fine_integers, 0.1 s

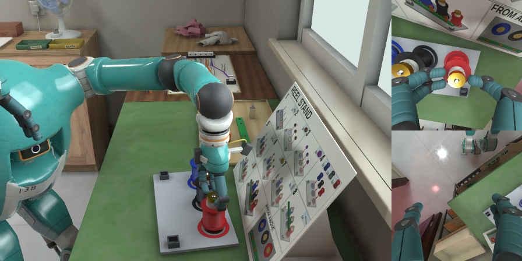R 379 -223 280, 0 0 -100, 0 100 0, 126, tips 0 -75 146, 12 74 147, -12 74 147. L 648 70 87, 1 0 -100, 74 -68 1, 36, tips 0 27 129, 12 -26 131, -12 -26 131. Base. Camera 1009 -551 628, -49 74 -46, 84 54 -2
37858,-22272,28032,-3,31396,-7,12610,0,-7489,14558,1151,7363,14674,-1152,7363,14674,64844,6988,8682,28727,12616,59,3555,0,2694,12948,1152,-2591,13122,-1151,-2551,13080,0,0,0

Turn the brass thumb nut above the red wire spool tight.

37865,-22273,27998,-4,31400,-6,12610,0,-7487,14560,1151,7360,14675,-1152,7360,14675,64844,6991,8582,25161,18760,72,3556,0,2685,12950,1151,-2602,13113,-1151,-2645,13079,-10,3,1
